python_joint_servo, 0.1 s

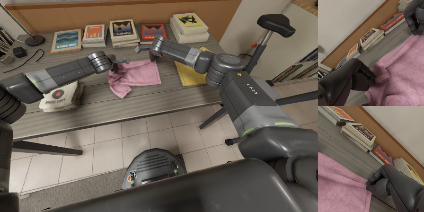R joints 87 17 -88 56 44 -49 56, 753 -111 765, 16 -1 -99, 99 0 16, 0, tips 15 40 125, 21 52 126, 4 47 124, -12 47 122, -28 49 110. L joints 90 29 -95 83 35 -58 74, 680 119 777, 20 0 -98, -98 -1 -20, 0, tips 14 -41 124, 21 -53 126, 3 -51 125, -12 -49 122, -29 -52 110. Torso joints 179. Base. Head -12 52. Camera 149 -15 1247, 45 -13 -88, -20 -98 4
right.servo_j([1.522, 0.293, -1.534, 0.970, 0.759, -0.861, 0.969])
right.gripper.move(0.000)
right.move_thumb(0.015, 0.040, 0.125)
right.move_index(0.021, 0.052, 0.126)
right.move_middle(0.004, 0.047, 0.124)
right.move_ring(-0.012, 0.047, 0.122)
right.move_little(-0.028, 0.049, 0.110)
left.servo_j([1.570, 0.508, -1.651, 1.455, 0.612, -1.011, 1.294])
left.gripper.move(0.000)
left.move_thumb(0.014, -0.041, 0.124)
left.move_index(0.021, -0.053, 0.126)
left.move_middle(0.003, -0.051, 0.125)
left.move_ring(-0.012, -0.049, 0.122)
left.move_little(-0.029, -0.052, 0.110)
torso.move(0.179)
base.move(0.000, 0.000, 0.000)
head.move(-0.208, 0.914)

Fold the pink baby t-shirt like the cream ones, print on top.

right.move_thumb(0.020, 0.078, 0.104)
right.move_index(0.019, 0.027, 0.114)
right.move_middle(0.005, 0.040, 0.120)
right.move_ring(-0.012, 0.048, 0.122)
left.servo_j([1.571, 0.513, -1.651, 1.464, 0.622, -1.018, 1.289])
left.gripper.move(0.032)
left.move_thumb(0.015, -0.019, 0.124)
left.move_index(0.021, -0.074, 0.125)
left.move_middle(0.004, -0.069, 0.125)
left.move_ring(-0.013, -0.074, 0.122)
left.move_little(-0.029, -0.075, 0.110)
